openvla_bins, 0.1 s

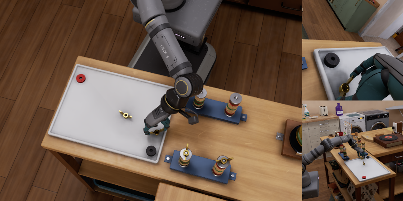R 17 95 1134, 6 53 85, -96 26 -9, 27, tips 13 12 104, 13 66 105, 5 36 58. Base. Camera 1107, -2 -40 -92

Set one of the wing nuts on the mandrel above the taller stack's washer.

135 123 121 128 126 123 38 128 128 128 128 128 128 128 128 127 128 128 128
